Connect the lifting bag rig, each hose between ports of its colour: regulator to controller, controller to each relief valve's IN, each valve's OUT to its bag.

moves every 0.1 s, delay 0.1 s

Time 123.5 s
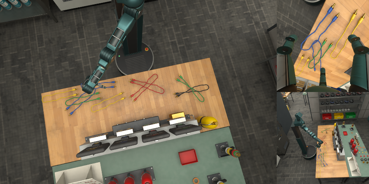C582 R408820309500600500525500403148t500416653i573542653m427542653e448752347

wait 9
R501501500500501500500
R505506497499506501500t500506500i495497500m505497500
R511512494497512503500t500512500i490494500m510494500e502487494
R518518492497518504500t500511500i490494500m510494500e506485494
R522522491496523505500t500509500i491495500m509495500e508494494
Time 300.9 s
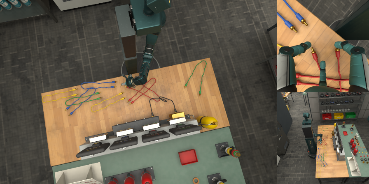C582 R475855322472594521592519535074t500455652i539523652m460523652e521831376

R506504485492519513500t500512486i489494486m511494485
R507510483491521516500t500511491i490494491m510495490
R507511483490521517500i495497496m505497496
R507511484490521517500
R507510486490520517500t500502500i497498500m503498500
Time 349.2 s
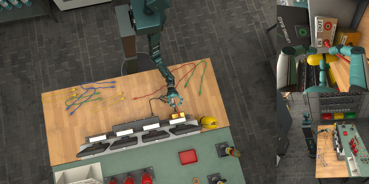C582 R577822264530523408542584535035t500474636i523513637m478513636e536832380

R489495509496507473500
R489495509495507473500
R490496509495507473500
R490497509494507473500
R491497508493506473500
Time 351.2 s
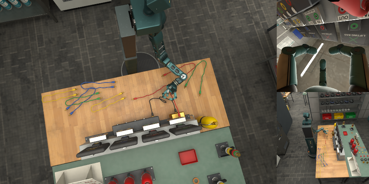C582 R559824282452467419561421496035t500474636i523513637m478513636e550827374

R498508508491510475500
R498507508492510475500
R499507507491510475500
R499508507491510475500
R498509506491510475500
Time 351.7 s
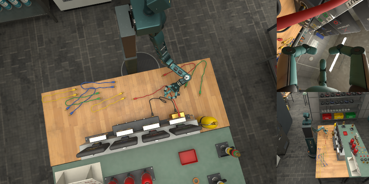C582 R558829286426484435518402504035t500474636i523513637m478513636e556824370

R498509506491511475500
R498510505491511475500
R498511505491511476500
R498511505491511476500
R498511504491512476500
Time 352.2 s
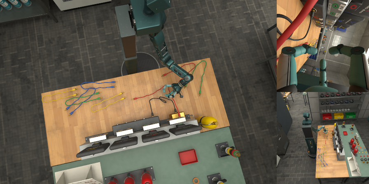C582 R557835290413513452474406521035t500474636i523513637m478513636e556823368

R498512504491512476500
R498512503491512476500
R498513503491513477500
R498513503491513477500
R498513503491513477500
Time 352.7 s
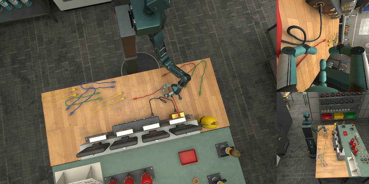C582 R556843292417546467444431546035t500474636i523513637m478513636e553824367

R499512503491513476500
R500509503494510482500
R500504501497505492500
hold
R500500500500500500500
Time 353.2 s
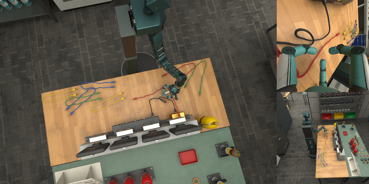C582 R556848293429566474436455562035t500474636i523513637m478513636e548826369

hold
hold
R500504501497506490500
R501508502494511481500
R502507502494511482500
R502505502496508487500
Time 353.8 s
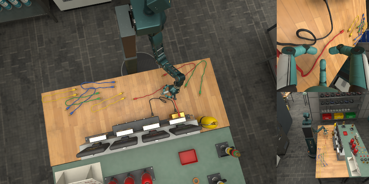C582 R556850294437574477436467569035t500474636i523513637m478513636e546827370

R501502500498504492500
hold
hold
hold
B497500500
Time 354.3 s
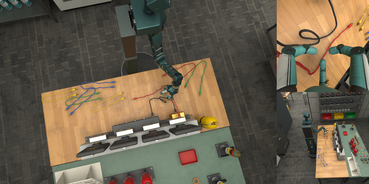C582 R557852294446581478438478575035t500474636i523513637m478513636e544828371

B488500500
B475500500
R497500500 B462500500
B451500500
B444500499
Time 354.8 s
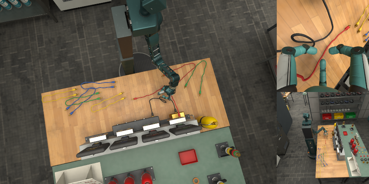C582 R548852292445581478438478575035t500474636i523513637m478513636e535828369

B440500499
B438500500
B440500500
B445500500
B453500500
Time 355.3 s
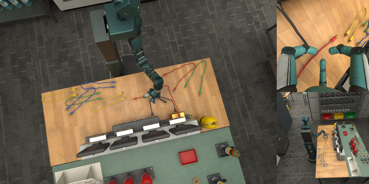C582 R516852285446581478437478575035t500474636i523513637m478513636e503828362

B463500500
B476500500
B489500500
hold
hold
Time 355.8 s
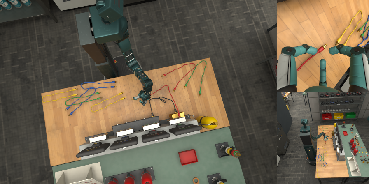C582 R498852282446581478437479575035t500474636i523513637m478513636e486828358

hold
hold
hold
hold
hold
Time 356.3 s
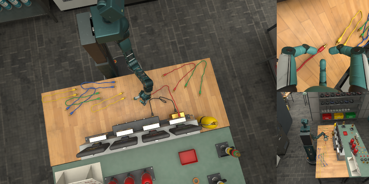C582 R499852282446581478438478575035t500474636i523513637m478513636e486828358

R500507504502501501500
R499515508504502502500
R499517509505502503500
R500515508504502503500
R500509505503501502500
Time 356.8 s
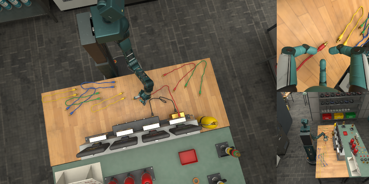C582 R498857285443581483440473575035t500474636i523513637m478513636e486828359

hold
hold
hold
R492510499
R486520497
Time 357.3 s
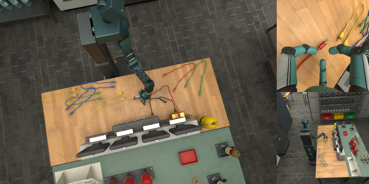C582 R498859286442580486441470575035t500474636i523513637m478513636e486828359

R484522497
R487519497499501499500
R491514498
R494508499500500500500
R497503500
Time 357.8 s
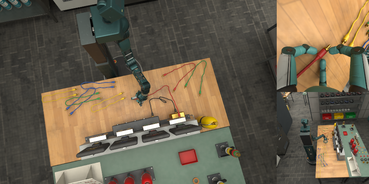C582 R491869284442580486442471576035t500474636i523513637m478513636e482830362

hold
hold
R498502500t500505500i495497500m505497500
R496502499t500511500i490494500m509495500
Rt500501500i498499499m502499499
R498503500t500502498i495497497m504497497
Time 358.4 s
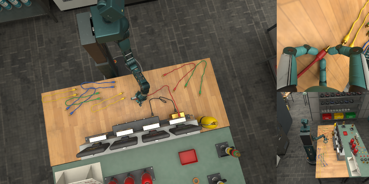C582 R490870284442580486441471575026t500479636i519511637m481511636e482830362

Rt500504497i493496495m507496495
hold
R500502500
Ri497498499
R500498500
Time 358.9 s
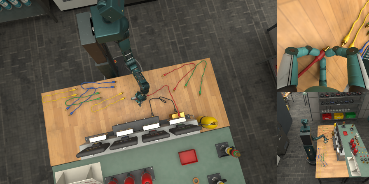C582 R490870284442580486441471575018t500482635i513508634m485509634e482830362

R500494500
R500489500i498499499m505497498
R500486500t500503498i499500499m503498498
R500487500
R500488500i501501501m504497497
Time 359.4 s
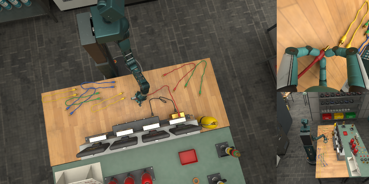C582 R490866284442580486441470575017t500482635i512507633m485509635e482830361

R500487500t500501499m502498498
R500486500i502501501m502499499
R500491500i501500500m502498498
R500496500t500502499i499499499m503498498
Rt500501500i500500501m501499499
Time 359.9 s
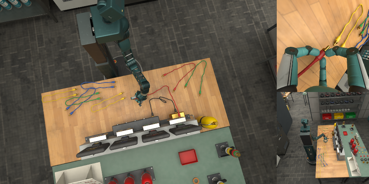C582 R490860284442580486441471575018t500481635i514508634m485509635e483829360

Rt500503499i499499500m503498498
R500501500500499500500t500504498i498499499m505497497
R499500498500494501500t500505497i496498498m507496496
R498499495501488503500t500506497i495497497m508495495
R499499491500482504500t500507496m509494494
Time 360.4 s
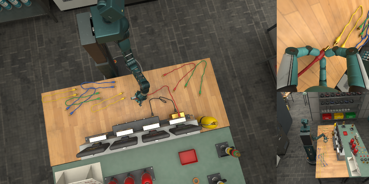C582 R490860283442580484439470573016t500482635i512507633m485509635e482829361

R500498487500477505500i497498499
R502497484499475505500i499500500m509494493
R504497483498475505500t500508495m510493492
R506497482498475505500t500507495i500500501m509493493
R508497480497475505500m509493493
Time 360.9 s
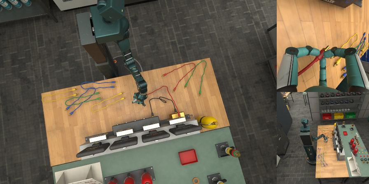C582 R490858276446574460418464543014t500482636i509505632m485509635e480830363

R510497479496475504500m509493493
R512498479496474504500m509493493
R513500478496474504500i500500502m509493493
R515503478496475503500t500508495m509493492
R516506477495475502500t500508494m510492491
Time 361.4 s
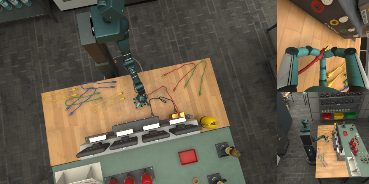C582 R497857263466567434409458504014t500482636i510506633m485509635e478830361

R517509477495474501500t500508495m509492492
R516510477494475500500t500509494i499500500m511491491
R515508478494477499500t500510493i497499499m512491490
R511506483494482498500t500511492i496498498m513490488
R507503489495487498500m513490488
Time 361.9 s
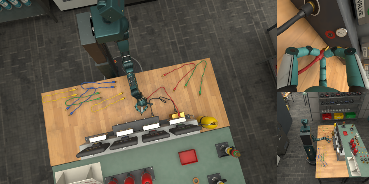C582 R507861251499559419417455468014t500482636i510506633m485509635e476828355

R504501495497493499500t500509493i499500500m511491490
Rt500508494i501501501m509492491
Ri501501502m509491491
Ri501501502m510491491
R500499500i501501502m510491491
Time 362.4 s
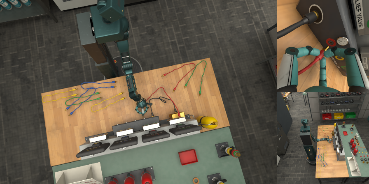C582 R509862247510555417420455460015t500482636i510506634m485509635e475827353

R502497499m510491491
R505494497m510491491
R504495496m510491491
R502498496m510491491
R501500496m510491491
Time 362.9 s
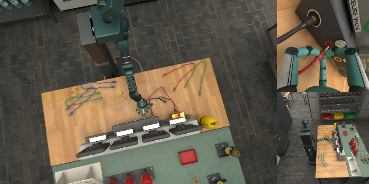C582 R511860246510555417420455460015t500482636i511506635m485509635e476827351

R501500495m510491491
R501499495m510491491
R500499496500499500500m510491491
R499500497498494497500m510491491
R497498497495491494500m510491491
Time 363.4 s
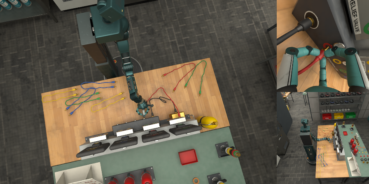C582 R511860244511555417420455460015t500482636i511506635m485509635e477825349

R498496498493493494500m510491491
R499494499493497497500t500505497i497498496m508494494
R500496499494500499500i499499497m506495496
R501498498494500499500t500505497i498499497m508494495
R501499499496500499500t500506496i498499498m509493493
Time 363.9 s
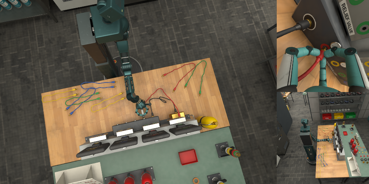C582 R511858243522545413421456458014t500482635i510506633m485509635e474826351

R500500499t500507496i497498498m510492492
Rt500508495i496498497m511491491
Rt500509494i496498497m513491490
Rt500512492i493496495m516488486
Rt500519486i485491487m524484475
R499501500t500523481i481489481m528482468
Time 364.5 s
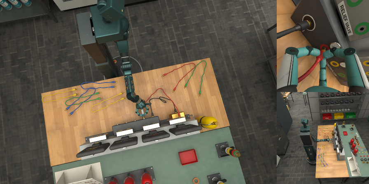C582 R511858243522541412420455459013t500483635i508505631m485509635e474827352

R499500499m528482468
R500500497t500522481i483490485m527483469
R500499496t500520482i488493493m525484472
R501497496t500519483i497499504m523484474
R501498496t500516485i507504514m520485478
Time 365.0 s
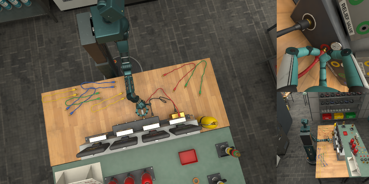C582 R511859242522542412420456459007t500482637i499499620m485509636e474827351

R501499496500499500500t500513488i516509520m516487482
R501500496t500511490i519511521m513488485
Rt500509492i516509517m510490489
Rt500508492i513508515m509491489
Rt500510493i493496492m513491490
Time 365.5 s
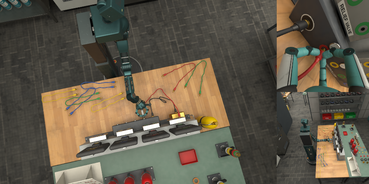C582 R511859241523542412421456458015t500482636i511506636m485509635e474826350

Rt500514491i484491484m518488485
Rt500520485i478487476m525484475
Rt500518486i485491485m523485478
R500500499t500507496i497498500m509494494
R500500500500500500500t500499499i504503506m500500499
